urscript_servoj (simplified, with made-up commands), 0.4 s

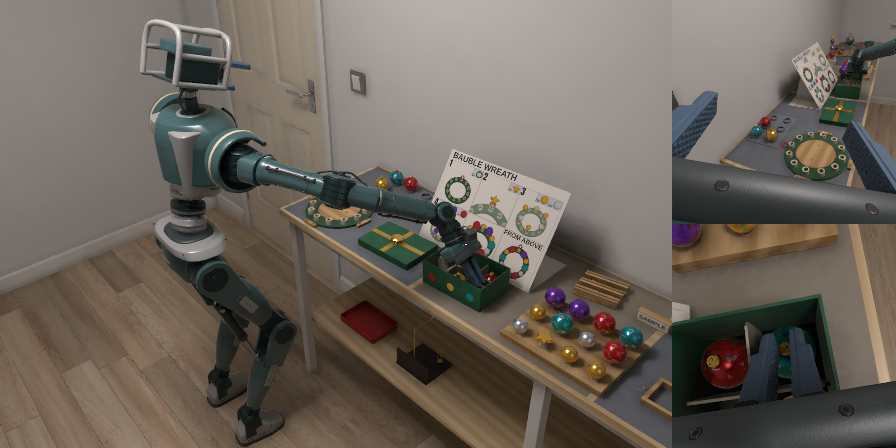R joints 84 69 -113 47 -113 52 79, 441 -775 891, 8 -62 -78, -99 -13 0, 12. L joints 15 45 44 132 -62 80 -31, 324 264 1253, 51 -86 -7, -83 -46 -32, 110. Torso joints 409. Base. Camera -605 -1640 1915, 48 70 -53, 80 -59 -6
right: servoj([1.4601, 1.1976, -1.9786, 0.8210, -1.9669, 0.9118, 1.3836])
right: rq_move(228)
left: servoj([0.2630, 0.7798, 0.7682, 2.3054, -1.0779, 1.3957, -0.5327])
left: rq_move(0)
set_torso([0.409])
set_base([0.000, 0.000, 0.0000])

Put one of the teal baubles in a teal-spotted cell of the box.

right: servoj([1.4632, 1.1996, -1.9780, 0.8239, -1.9689, 0.9146, 1.3831])
right: rq_move(193)
set_base([0.000, 0.000, -0.0002])
